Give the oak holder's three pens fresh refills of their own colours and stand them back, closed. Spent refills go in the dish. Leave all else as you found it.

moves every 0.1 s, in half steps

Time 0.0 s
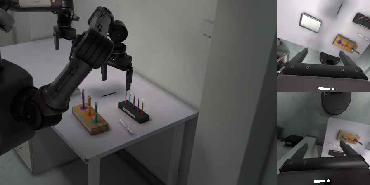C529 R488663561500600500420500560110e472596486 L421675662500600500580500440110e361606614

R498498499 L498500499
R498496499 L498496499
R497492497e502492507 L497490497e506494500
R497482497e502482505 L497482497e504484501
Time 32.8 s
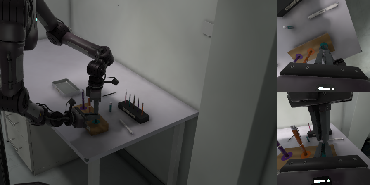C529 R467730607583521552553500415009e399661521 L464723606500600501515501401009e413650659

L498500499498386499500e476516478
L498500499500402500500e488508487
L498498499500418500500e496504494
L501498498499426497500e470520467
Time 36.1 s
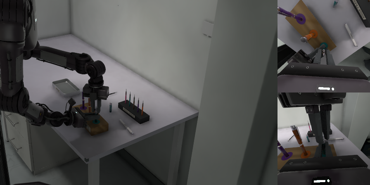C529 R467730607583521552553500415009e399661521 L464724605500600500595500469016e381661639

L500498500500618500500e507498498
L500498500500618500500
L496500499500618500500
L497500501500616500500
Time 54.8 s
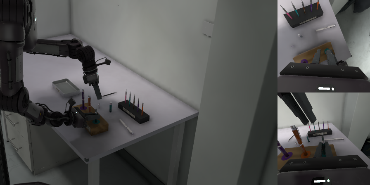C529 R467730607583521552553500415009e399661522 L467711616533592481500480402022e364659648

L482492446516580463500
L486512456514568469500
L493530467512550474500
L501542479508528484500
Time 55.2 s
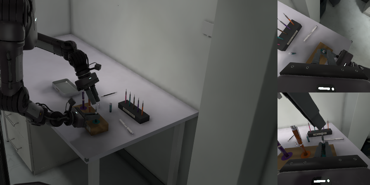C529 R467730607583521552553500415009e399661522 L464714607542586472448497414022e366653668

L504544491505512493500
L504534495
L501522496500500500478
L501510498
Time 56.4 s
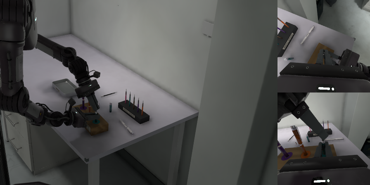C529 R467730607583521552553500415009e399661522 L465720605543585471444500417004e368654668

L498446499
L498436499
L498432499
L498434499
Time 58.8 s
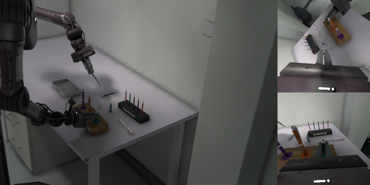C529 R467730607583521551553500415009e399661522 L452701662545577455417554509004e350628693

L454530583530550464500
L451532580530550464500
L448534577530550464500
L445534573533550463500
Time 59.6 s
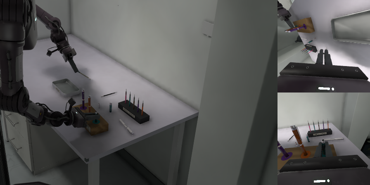C529 R467730607583521551553500415009e399661521 L428717695552572454489558580004e346610700

L435538555539552463500
L434540550542552462500
L436542544544552463500
L444540535545550466500
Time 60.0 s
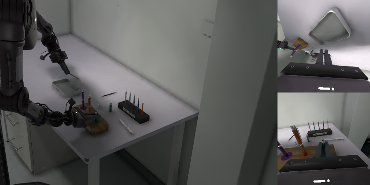C529 R467730607583521551553500415009e399661521 L414726706554572456536527589004e349609703

L453538527542546467500
L468532516533536474500
L482522508522524482500
L492510504512512492500
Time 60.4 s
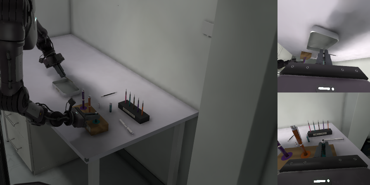C529 R467730607583521551553500415009e399661521 L409733709557571459559500581004e350612702

hold
hold
hold
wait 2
L499504497500502500500
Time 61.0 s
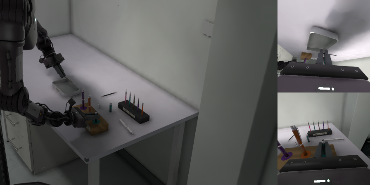C529 R467730607583521552553500415009e399661521 L408733709556572459559500581004e350613702

L500512496
L500520494500502500500
L500526496e522524500
L500528496500502500500e526524499
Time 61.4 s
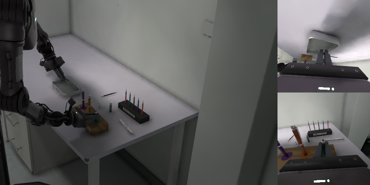C529 R467730607583521551553500415009e399661521 L409738709556571458560500580004e353617701

L499526497e523524496
L499520497
L499512497500500500513
hold
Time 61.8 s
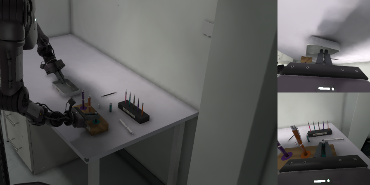C529 R467730607583521552553500415009e399660522 L409742709555571457561500579004e357621700

hold
hold
L499496497
L496486500
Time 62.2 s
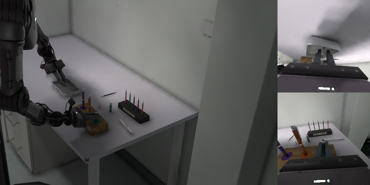C529 R467730607583521552553500415009e399660522 L409742709555571457561500579017e357621700

L492474504499498502500
L495456502493492508500
L500444496484482515500
L516444485469468525500
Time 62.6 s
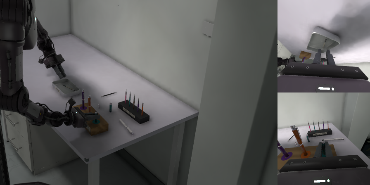C529 R467730607583521552553500415009e399660522 L408732709553572456552513585017e354612704

L534450472459456536500
L553458462454448543500
L564466454455444545500
L570472451459442547500
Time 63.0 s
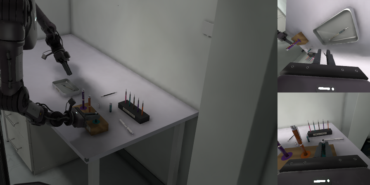C529 R467730607583521552553500415009e399660522 L421724700548573452506552585017e355606706

L572476450463440546500
L575480449467438548500
L577482448470438546500
L579484449472438545500
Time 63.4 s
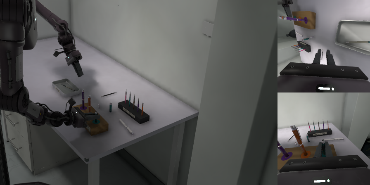C529 R467730607583521552553500415009e399660522 L438720689543578455450562560017e356611704

L579486449474438546500
L580488447477438545500
L582490447478438543500
L584490448477436538500
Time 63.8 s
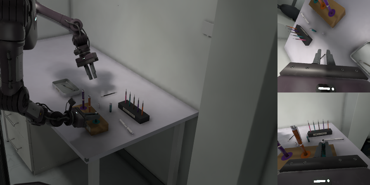C529 R467730607583521552553500415009e399660522 L456718678536584459413546516017e363625700

L586490447478434537500
L587492445479434533500
L589490444479436528500
L590490442478436526500
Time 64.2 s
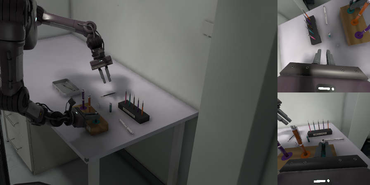C529 R467730607583521552553500415009e399660522 L476717667536586462409522465017e377639691

L591490445479436522500
L591490446480442518500
L585488449482448515500
L564488460486460510500
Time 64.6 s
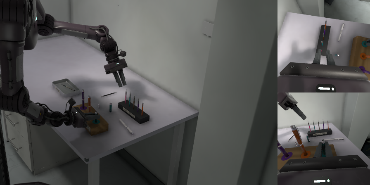C529 R467730607583521552553500415009e399660522 L496715655539585465430503429017e393647680

L540490474491474507500
L518494487497488503500
hold
hold
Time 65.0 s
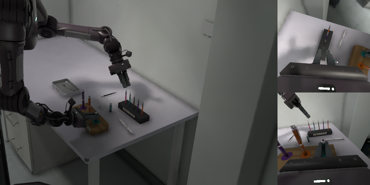C529 R467730607583521552553500415009e399660522 L500714653540585466436500423017e397648677

hold
L501504496500500500500
L507512492
L511522487
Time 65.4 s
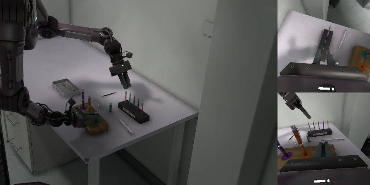C529 R467730607583521552553500415009e399660522 L501716652540585466436500423017e398648676

L514530486
L515532484
L514530486
L511522489
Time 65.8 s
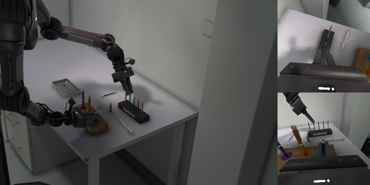C529 R467730607583521552553500415009e399660522 L504723649540585466436499423017e402648673

L505514493500500500483
hold
L499500497
hold
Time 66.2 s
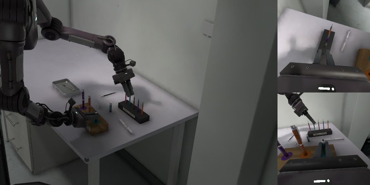C529 R467730607583521552553500415009e399660522 L505725649540585466436499423008e403649672

hold
hold
L498496499
L498486499
L496474499
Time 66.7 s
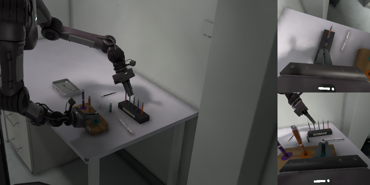C529 R467730607583521552553500415009e399660522 L505724649540585466436499423005e403648672

L493456495
L486442491498500499500
L468434477494500498500e464510506
L446432461491500495500
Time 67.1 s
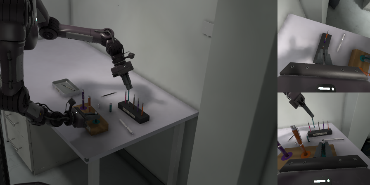C529 R467730607583521552553500415009e399661522 L502712647541584465436499423005e398649674

L425438444488500491500
L409448434487500489500
L402458425488504487500
L401464422487506484500
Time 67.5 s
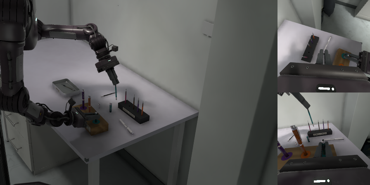C529 R467730607583521552553500415009e399661521 L484701633547578458435498424005e377652674

L404472419485506482500
L409480419486502480500e379486465
L420496423486492480500e381482447
L435508433487484482500e391478438
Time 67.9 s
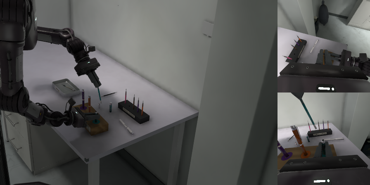C529 R467730607583521551553500415009e399661522 L464697616557566450435499424005e350649667

L460516453492482486500
L479516471496484492500
L492512486
hold
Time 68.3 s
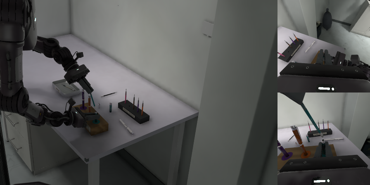C529 R467730607583521552553500415009e399661521 L458700609566560455444500417005e339646658

L498500499500500500500
hold
hold
hold
hold
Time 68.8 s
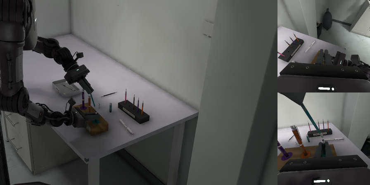C529 R467730607583521552553500415009e399661521 L458700609566560455444500417005e339646657

L501502498
L503506499
L503508499
L498508499
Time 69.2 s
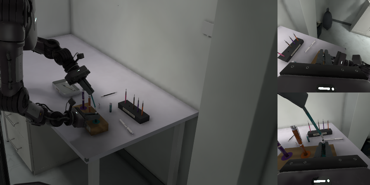C529 R467730607583521552553500415009e399661521 L459701609566560455444500417005e340647657

L498508499
L498508499
L496504499
L496502500
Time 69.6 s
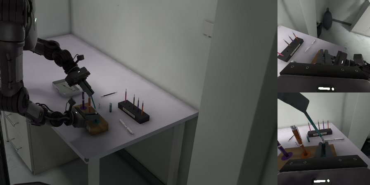C529 R467730607583521552553500415009e399661521 L459703609566560455444500417005e340647657

L494502500502500501500
L493500502
L492500504
L495500502501500503500
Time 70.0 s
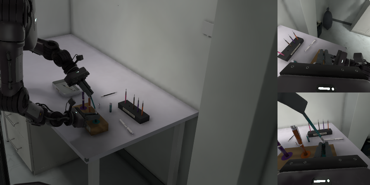C529 R467730607583521552553500415009e399661521 L458703610566560455444500417005e339646657

L504498495508500512500
L516496487515500523500
L522496482519500529500
L522498482519500529500
